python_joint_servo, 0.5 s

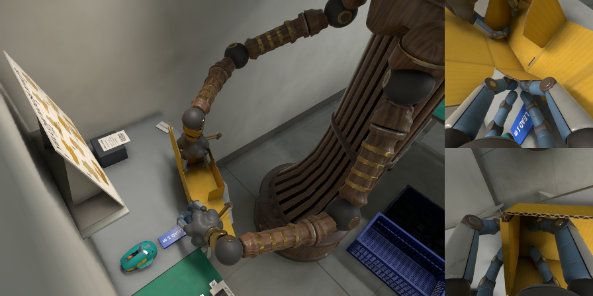R joints 8 63 -82 73 57 -94 7, 710 65 821, 3 -13 -99, 55 83 -9, 66, tips 0 -45 179, 38 -1 176, 1 41 174, -45 0 179. L joints 61 32 -51 80 78 -84 -4, 736 332 846, 34 -75 -56, -93 -21 -29, 14, tips 0 16 178, 17 0 179, 0 -18 179, -18 0 179. Torso joints 354. Base. Camera 752 856 1808, -14 -65 -75, -99 14 6
right.servo_j([0.136, 1.098, -1.440, 1.274, 0.998, -1.647, 0.115])
right.gripper.move(0.066)
right.move_thumb(0.000, -0.045, 0.179)
right.move_index(0.038, -0.001, 0.176)
right.move_middle(0.001, 0.041, 0.174)
right.move_ring(-0.045, 0.000, 0.179)
left.servo_j([1.070, 0.558, -0.887, 1.405, 1.368, -1.472, -0.065])
left.gripper.move(0.014)
left.move_thumb(0.000, 0.016, 0.178)
left.move_index(0.017, 0.000, 0.179)
left.move_middle(0.000, -0.018, 0.179)
left.move_ring(-0.018, 0.000, 0.179)
torso.move(0.354)
base.move(0.000, 0.000, 0.000)

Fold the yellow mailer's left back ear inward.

right.servo_j([0.131, 1.095, -1.447, 1.263, 0.985, -1.642, 0.124])
right.gripper.move(0.067)
right.move_thumb(0.000, -0.044, 0.179)
right.move_index(0.041, 0.001, 0.178)
right.move_middle(0.000, 0.042, 0.174)
left.servo_j([1.161, 0.419, -0.934, 1.542, 1.368, -1.533, -0.368])
left.gripper.move(0.016)
left.move_thumb(0.000, 0.018, 0.178)
left.move_index(0.019, 0.002, 0.179)
left.move_ring(-0.017, 0.000, 0.178)
base.move(0.000, 0.000, -0.001)
